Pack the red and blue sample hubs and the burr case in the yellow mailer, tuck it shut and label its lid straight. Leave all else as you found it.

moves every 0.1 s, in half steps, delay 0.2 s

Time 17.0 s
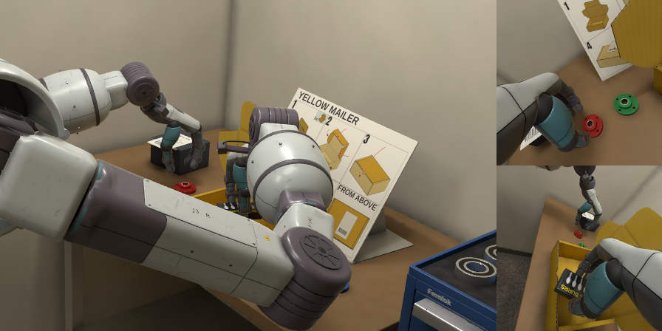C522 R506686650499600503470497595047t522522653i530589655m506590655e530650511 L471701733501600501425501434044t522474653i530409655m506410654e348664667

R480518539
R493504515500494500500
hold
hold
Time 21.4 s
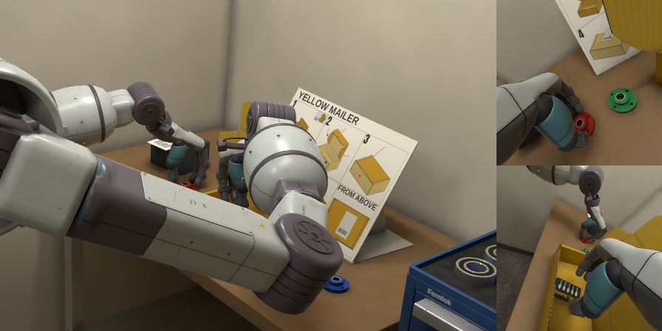C522 R506686653501600503466498594050t522522653i530593655m506593654e529648517 L474713733501600500425501434041t521473653i530411655m506412654e352667665

R569500419502532501500t500501500i500499500m500499500 Li500506500
R572504423502532501500t500503500i500497500 Lt501494500i500506500
R578508430500532500500t500498501i500502501m500500501 Lt501494500i500501500
R585512437500534500500e502490431 Lt501499499i500503499
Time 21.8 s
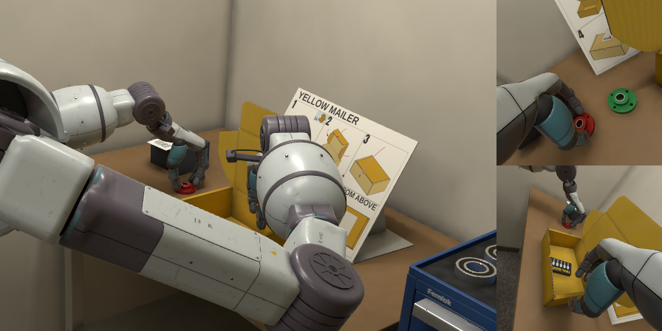C522 R520684635503600506490494599042t522527653i530588654m506590654e533649494 L474713733501600501425501434035t521471653i530417655m506413654e352667665

R592518451497534501500e502488451 Lt501490498i500509498m500502500
R597526465497532503500 Lt502480495i500516496m500506499
R596536482497532503500 Lt503472493i500520494m500508498
R594546496497534503500
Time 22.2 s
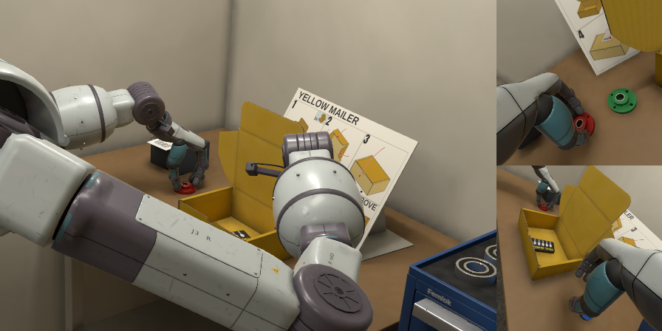C522 R537686621503600506514494599044t522525654i530590655m506590655e533647479 L474713733501600501425501434035t521470653i530417655m506413654e352667665

R575556509495530502500
R554556516495524502500 Lt503473492
R528538515497514501500
hold
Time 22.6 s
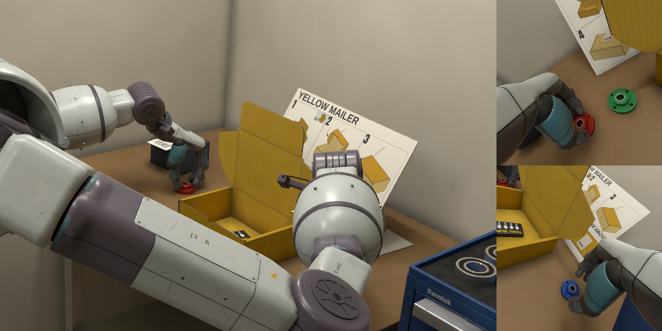C522 R556695619501600502537498593045t522525654i530590655m506590655e532650481 L474712733501600501425502434034t520470654i531418655m506413654e352667665

hold
R499502502
hold
hold
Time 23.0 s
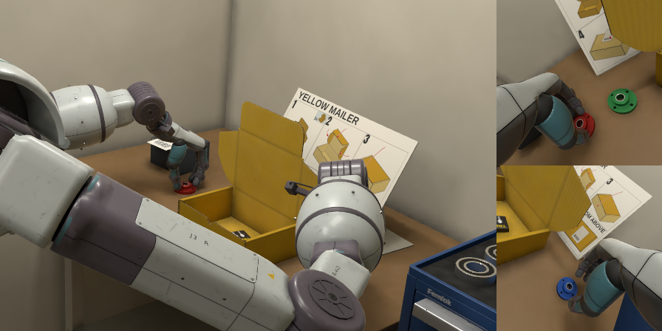C522 R560700621500600501543499590045t522525654i530590655m506590655e531652483 L474712733501600501425502434034t520470654i531418655m506413654e352667665

hold
R501502503
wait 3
L500506500
L500498500
L500486500
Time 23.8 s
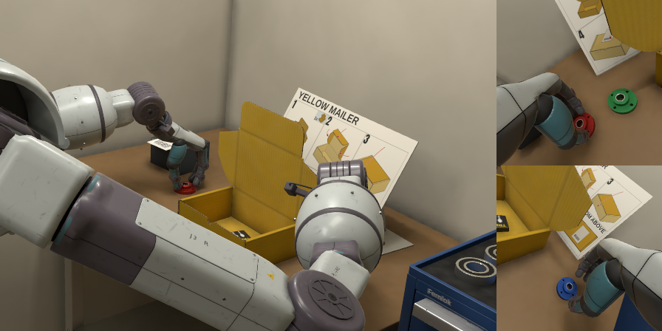C522 R560700621500600501543499591045t522525654i530590655m506590655e531652484 L474712733501600501425502434034t520470654i531418655m506413654e352667665

L499470497
L497444481499498497500
L496428461498494495500
L490426439496492494500
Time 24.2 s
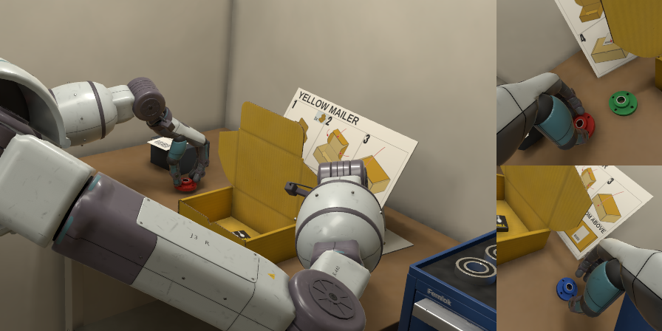C522 R560700622500600501543499591045t522525654i530590655m506590655e531652484 L474709733501600501425501434033t520470653i531418655m505413654e351666666

L484438418496490494500
L485452406495490496500
L490458401496490498500
L501466395498490499500
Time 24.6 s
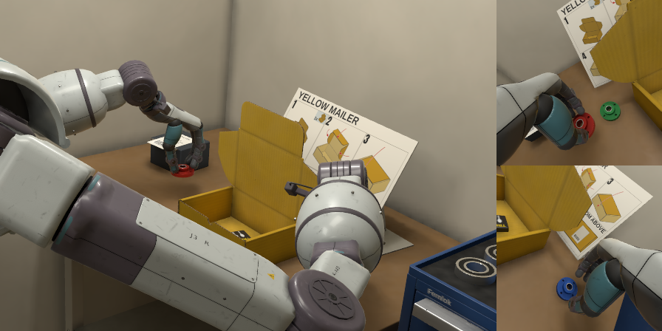C522 R560700621500600501542499591045t522525654i530590655m506590655e531652484 L472694719506600500430504429033t520470653i531418655m505413654e345665666

L512472396497488501500e512512492
L529476397498488504500
L544476401500490504500
L560484406499490506500
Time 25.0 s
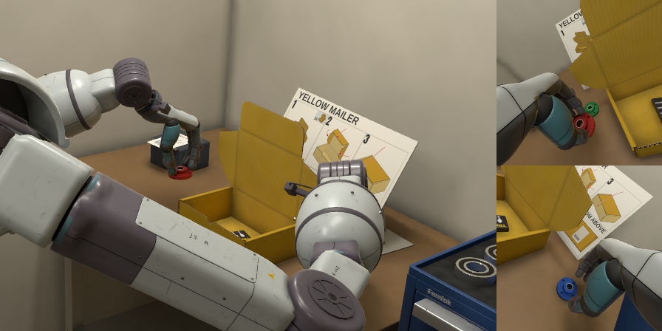C522 R560700621500600501543499591045t522525654i530590655m506590655e531652484 L474687698508600499436504424033t520470653i531418655m505413654e342668664

L568492417499488508500
L569508430500488509500
L559522446503490508500
L536520468e547506488
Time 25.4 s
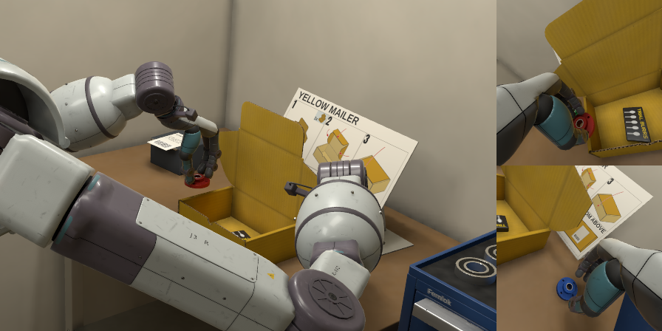C522 R560700621500600501543499590045t522525654i530590655m506590655e531652484 L488685678503600500443502418033t520470653i531418655m505413654e364674660

hold
L500500500500500500500
hold
L502506501500502500500
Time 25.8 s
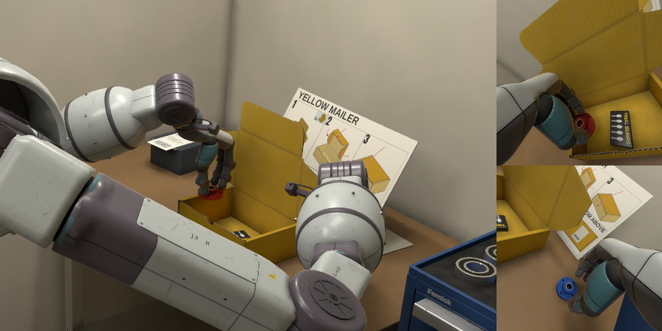C522 R560700621500600501543499591045t522525654i530590655m506590655e531652484 L492687674501600501445502416033t520470653i531418655m505413654e370675658

L509530504500512500500
L516556507500522500500
L517572510500518500500
L515572511
